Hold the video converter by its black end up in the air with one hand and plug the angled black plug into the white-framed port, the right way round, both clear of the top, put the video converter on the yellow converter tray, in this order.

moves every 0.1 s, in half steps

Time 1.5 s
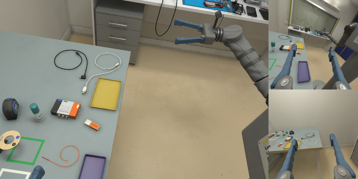C550 R562622442401507509509494599124e664639365 L478617279540507591591484462124e525630182

hold
R488504496500500497500 L501504511499500504500
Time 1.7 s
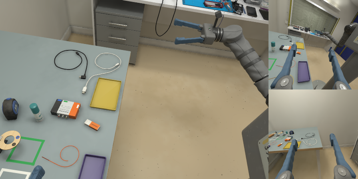C550 R562622442401507509509494599124e664639365 L478617279540507591591484462124e525630182

R472508490499500494500 L503510528500500510500
R445514482499500489500 L507518549501500521500
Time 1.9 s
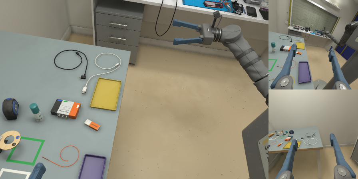C550 R559623441401509509509494599124e664639365 L479618281540509591591487462124e525630182

R422522476498500483500 L510524567500498528500
R403528468499500476500 L510526577501498537500
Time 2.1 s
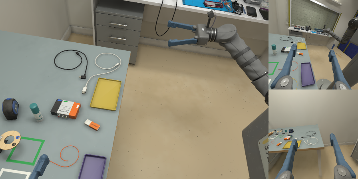C550 R552625439401514509508494599124e664638367 L480620287538512592592495462124e524631185

R389532462498500470500 L510528580499498543500
R383534460498500468500e479466581 L510528580501498547500
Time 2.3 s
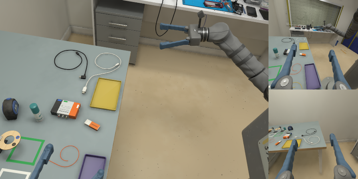C550 R542628436403523509508494600124e663636372 L481622294537516592592507462124e524632188

R379536459498500465460e463462594 L510526577501498547500
R379538459497500462460e447458604 L509526574501498547500
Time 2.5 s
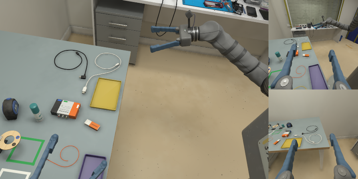C550 R532631433406532508507494600124e661634379 L481624300534521592591520462124e523633191

R379538459496498461460 L508524570501498547500
R382538459497498459500 L507524567501498547500
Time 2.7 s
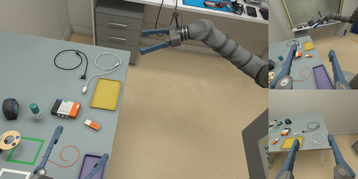C550 R524634430409540507506495600110e655630389 L482626305531524592588529463124e523634193

R380540460497500459460 L506522566501496547460
R382542462498500458460 L507522565500496548460e505514529
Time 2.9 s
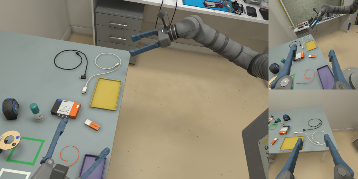C550 R514637426414551506504496600084e647625399 L483628310527527592584541463124e523634196

R383542460497500456460 L507522565500496548460
R395540467498500458460 L508520557499498543500
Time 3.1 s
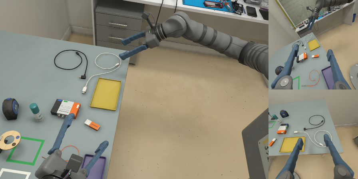C550 R501642422423563505503496600073e636619408 L483630317521532592576555464098e524635198

R412534473499500463460 L507518549501498537460
R427530480498500468467e383432550 L503514541501498531460
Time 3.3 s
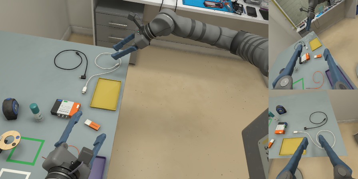C550 R494645420430571505503496600036e625612415 L484632321517534593570562464084e524636200

R431530480498500470500 L504514539501498531460
R428532481498500468500 L505514542501498531460
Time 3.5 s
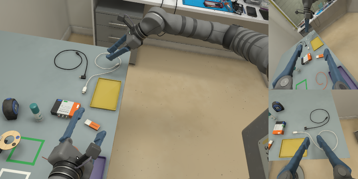C550 R490646419435576504503497600027e615608418 L484632324515535593566567465084e524637202

R422534476498500468500 L506516543499498533460
R413538471498500465500 L505518548500498536460
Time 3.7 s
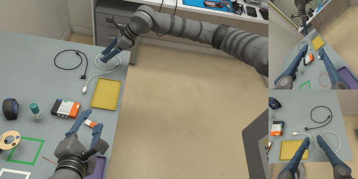C550 R482650417444583504503497600027e604609417 L485634328510536593557574465044e524637203

R405544465497498459500 L505518555500498541483
R399550460497498456500e312488446 L505518561501498544500e510514536
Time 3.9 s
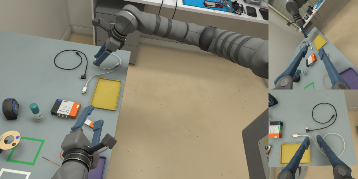C550 R474655414454589502502499600027e590610415 L485636333505537593548580465044e525638206

R399556460496498453500e310460437 L505520563501498547500e513516538
R408558464498498458500e323444430 L507520565501498544500e514516540
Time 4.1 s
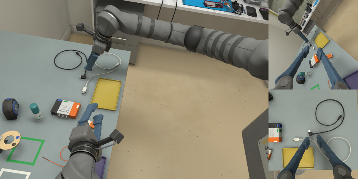C550 R465660410467594500501500600027e574608410 L486637338500537593537586465028e525639209

R422558473500500462500e339442419 L507518562500498541500e513514538
R444554483501500470500 L506514553501498534500
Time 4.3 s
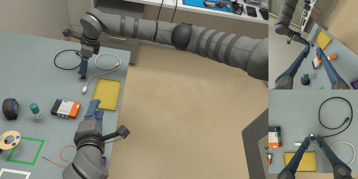C550 R460664408475597500501501600027e560603403 L486639343497537593529589466027e526640212

R465550490 L506512543500498528500
R481538495 L505510529
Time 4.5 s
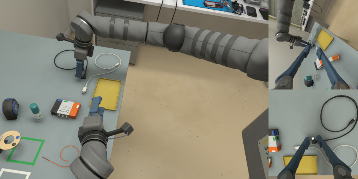C550 R456669407483599500501501600027e551601397 L487640347492536593520592466027e527641215

L503506515500500510500
hold
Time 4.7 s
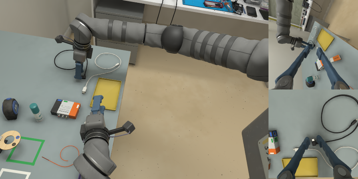C550 R456671407483599500501500600027e549601395 L487640348492536593518592466027e528641216

hold
hold
hold
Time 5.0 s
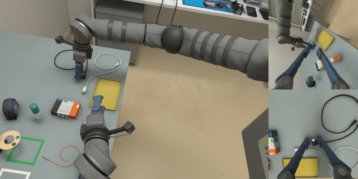C550 R456671407483599500501500600027e549601395 L487640348491536593517592466027e528641216

R503510500
R504518501
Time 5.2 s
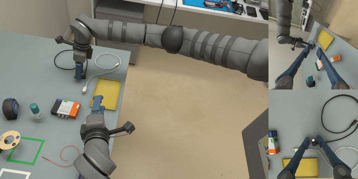C550 R456671407483599500501500600027e549601395 L487640348491536593517592466027e528641216

R504520501
R502516501
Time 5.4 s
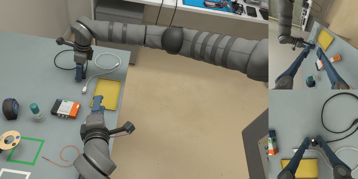C550 R456673407483599500501500600027e550602395 L487640348491536593517592466027e528641216

R500510500
hold
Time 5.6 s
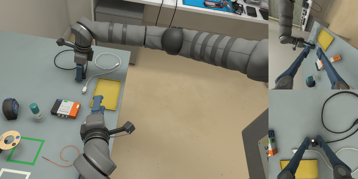C550 R456674407483599500501500600027e550603395 L487640348491536593517592466027e528641216

hold
R500500500500500500479
hold
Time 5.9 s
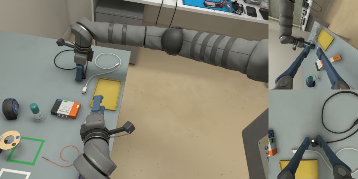C550 R456674407483598500501500600027e550603395 L487640348491536593517592466027e528641216

hold
hold
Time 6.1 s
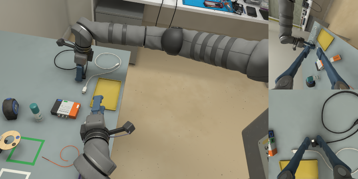C550 R456674407483599500501500600027e550603395 L487640348491536593517592466027e528641216

hold
hold
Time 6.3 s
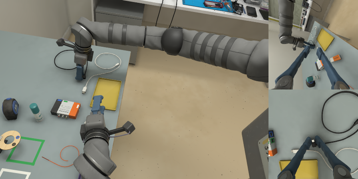C550 R456674407483599500501500600014e550603395 L487640348491536593517592466027e528641216

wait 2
R503482497
R505464494500504500500
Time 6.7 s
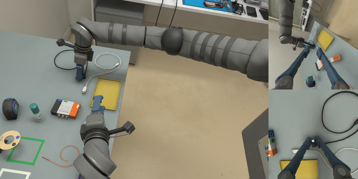C550 R456674407483599500501500600014e550603395 L487640348491536593517592466027e528641216

R510452488496514499500
R515452481491526498500
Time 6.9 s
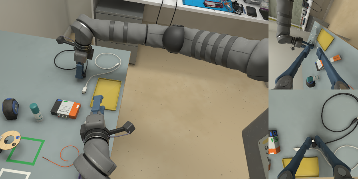C550 R457670406483598500503500600014e551601397 L487640348492536593517592466027e528641216

R519454477487536497500
R521458474485542496500e518484522
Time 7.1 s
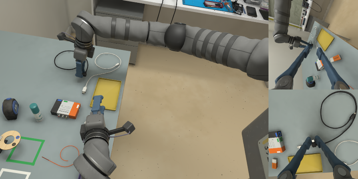C550 R458667405483599499510503599014e553600399 L487640348492536593517592466027e528641216

R523464472485544496500e518486522
R524470470485546496500
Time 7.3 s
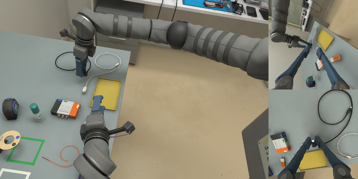C550 R460663402483599497526507596014e554599401 L487640348492536593517592466027e528641216

R525474469485546496500
R525476469484546497500
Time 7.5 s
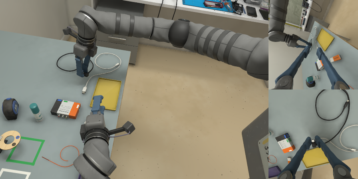C550 R462660399484599495539511592014e556599402 L487640348492536593517592466027e528641216

R525478469484546497500
R525480469484546497500 L499500502
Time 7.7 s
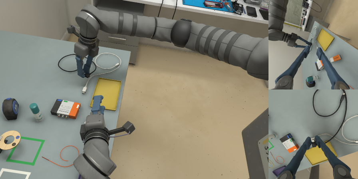C550 R464658397483598493551515585014e558600404 L487640348492536593517592466027e528641216

R525482466485546496500 L498502509499500504500
R525480466485546496500 L496504515500498510500
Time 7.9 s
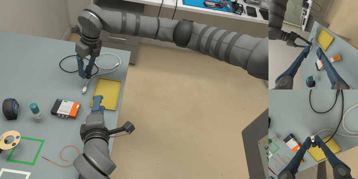C550 R466657395483598491559517579014e560600405 L487641348492536593517592466027e527641216

R528482466485546496500 L494508523501498518500
R528484466484546497500 L492510529501498524500
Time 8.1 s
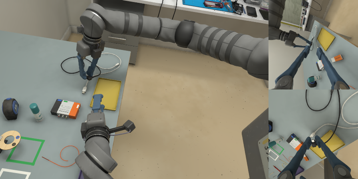C550 R468655391483598489572520567014e562601406 L486641350489536593513593466027e528641218

R529484464484546497500 L491510534500500528500
R529486464484544497500 L490510535501500531500
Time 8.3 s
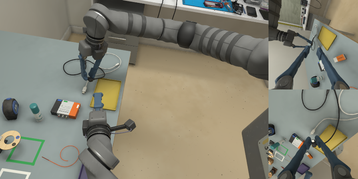C550 R471654388481597488580522556014e565603407 L485642353487534593506594466027e528642219

R529484461484544497500 L488510537501498534500
R530486460485544496500 L487512541501498534500
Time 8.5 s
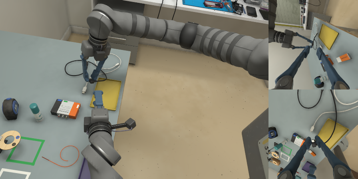C550 R473652385480597486586524544014e567604408 L484643356483533593497594466027e528642222

R530486463485542496500 L486514546501498531500
R529488464487538497500 L488514547500498526500
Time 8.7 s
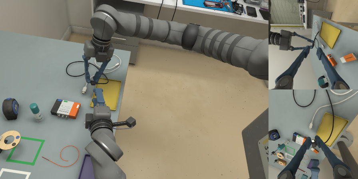C550 R476651382479597484592525532014e569606408 L483644360480531593488593467027e529642224

R525488469490530497500 L489512542
R520492475491522498500e514518498 L491510537e507498536
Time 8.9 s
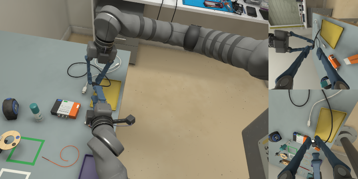C550 R478650379478596483594525521014e571607408 L482645364478529593483593466027e529642228

R511494483496514499500 L494508523e506500525
Le504500514
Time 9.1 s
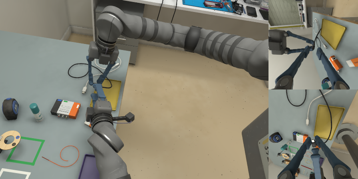C550 R479650377478596483595525516014e572609408 L482646366477529593482592466027e530641230

hold
hold
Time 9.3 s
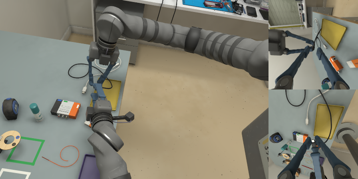C550 R479650377477596483596525515014e572609408 L482646367477529593482592466027e530642231

hold
L496504512497502503500
